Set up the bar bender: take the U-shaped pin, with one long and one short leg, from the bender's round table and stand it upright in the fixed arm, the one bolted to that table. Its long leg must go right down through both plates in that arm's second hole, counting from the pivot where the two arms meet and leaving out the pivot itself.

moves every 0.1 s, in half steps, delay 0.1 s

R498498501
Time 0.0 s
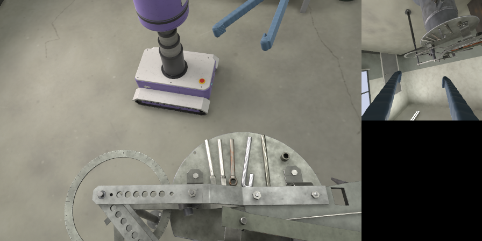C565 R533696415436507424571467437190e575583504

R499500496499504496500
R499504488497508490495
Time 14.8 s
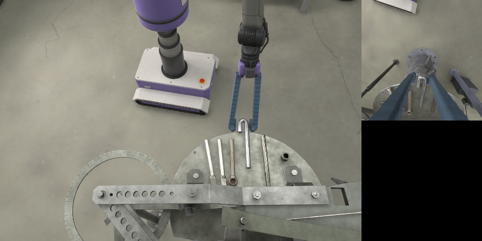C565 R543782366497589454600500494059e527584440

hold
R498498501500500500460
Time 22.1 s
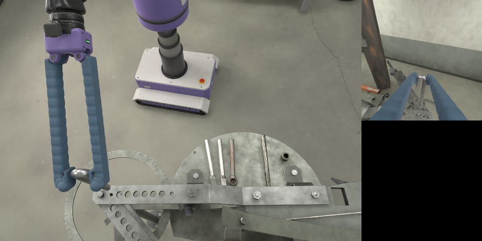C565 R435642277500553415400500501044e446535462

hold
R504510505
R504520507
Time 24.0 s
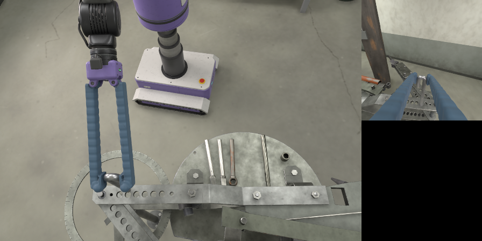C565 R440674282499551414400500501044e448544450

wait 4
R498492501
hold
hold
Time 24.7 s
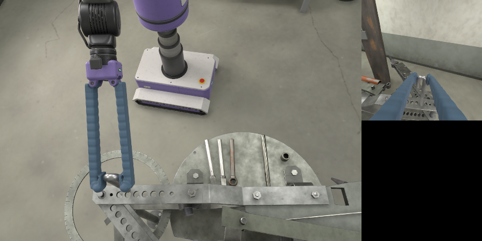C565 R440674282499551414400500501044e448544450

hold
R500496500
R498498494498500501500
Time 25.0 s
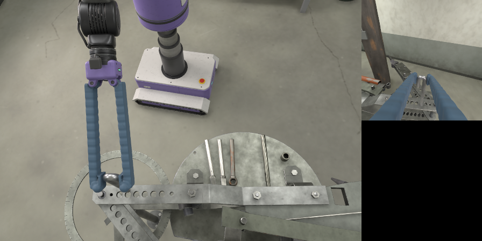C565 R440674282499551414400500501044e447544450

R496500493
R496502493
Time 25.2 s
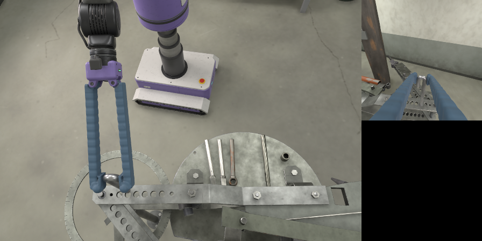C565 R440674281499550414400500501044e447545450

R498500494
R498498494
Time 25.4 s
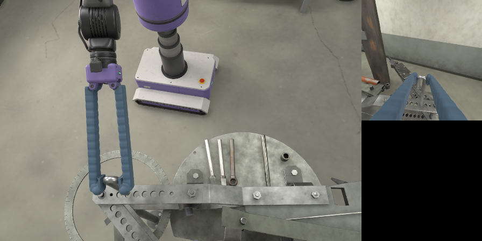C565 R439675280499550413400500501044e447546449

R499498496499500502500
R500498500
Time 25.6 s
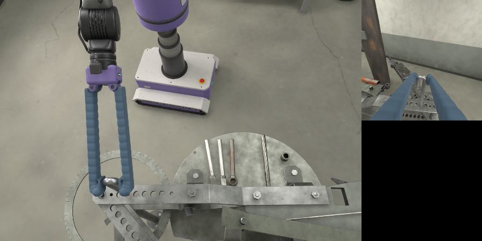C565 R439675280499550414400500501044e447546448

R501498502500500500500
R500498500
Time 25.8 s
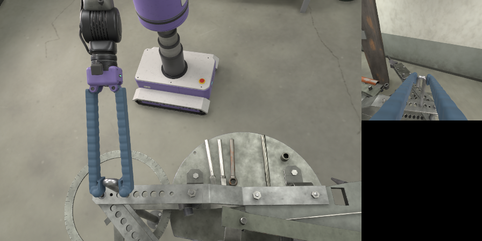C565 R439676279499549413400499501044e447547448

R498498501
R499498502
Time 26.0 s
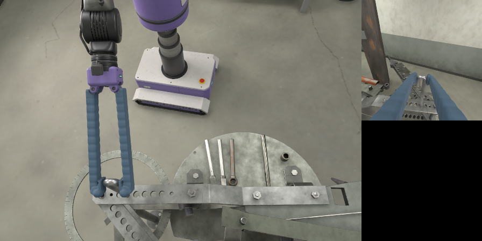C565 R439676279499550413400500501044e447547447

R501500502
R501502502
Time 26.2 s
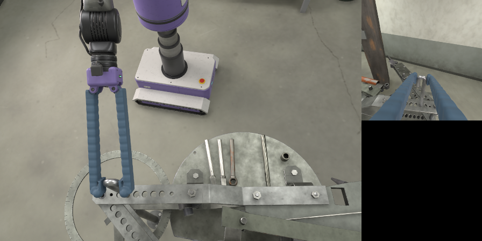C565 R439676279499550413400500501044e447547447

R499504502
R499504502
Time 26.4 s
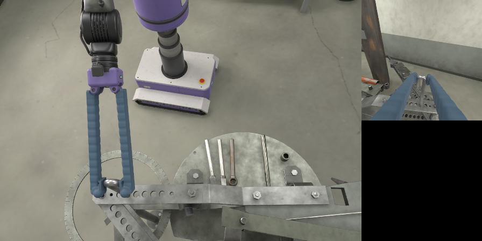C565 R439677279499550413400500501044e447547447

R499502502
hold
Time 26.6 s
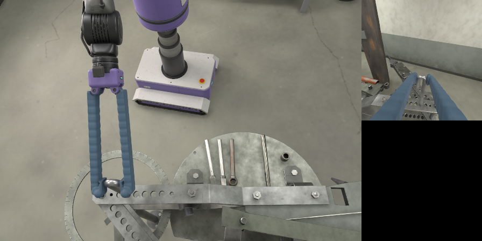C565 R439678279499550413400500501044e447548446

hold
R499496502
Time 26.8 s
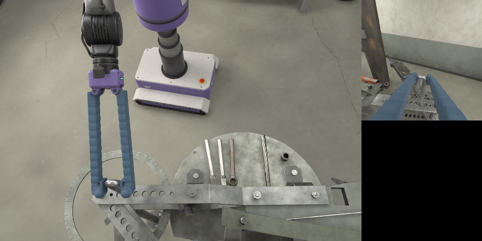C565 R439679279499550413400500501044e447548446

R501510502
R501526502
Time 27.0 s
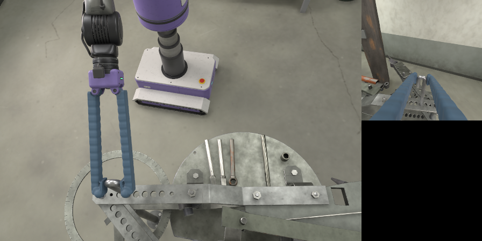C565 R439679279499550413400500501044e447548446

R499546502
R499560504
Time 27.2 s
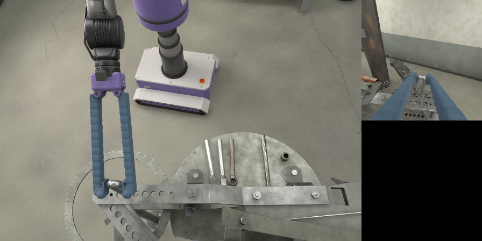C565 R439683279499549413400499501044e447550444

R501564502
R501566502
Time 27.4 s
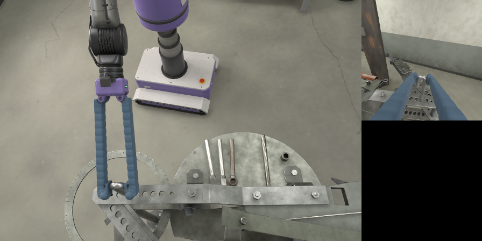C565 R439691280499549413400499501044e446554441

R501564504
R499562504
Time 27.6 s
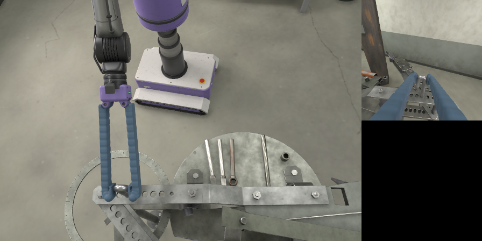C565 R439699280499549413400499501044e446558437

R499554502
R499540502
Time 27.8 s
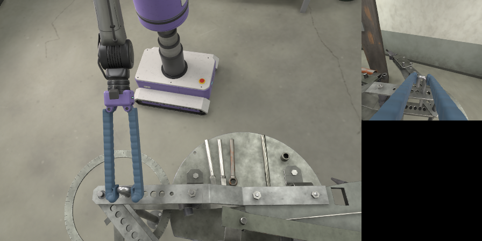C565 R439706280499549413400499501044e446563433

R499526504
R501512502
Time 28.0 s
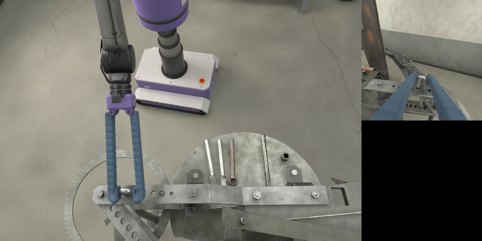C565 R439711280499549413400499501044e445567430

R501502502
R501496502502500499500
